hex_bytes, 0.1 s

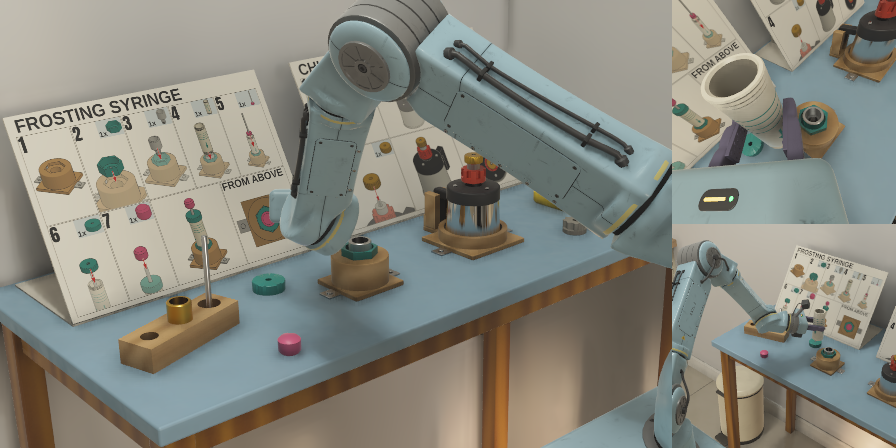R -20 507 1473, 8 24 97, 100 0 -8, 39. Base. Camera 644, -1 34 94, 100 3 0

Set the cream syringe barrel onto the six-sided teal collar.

80C86483A80080080098F800800800
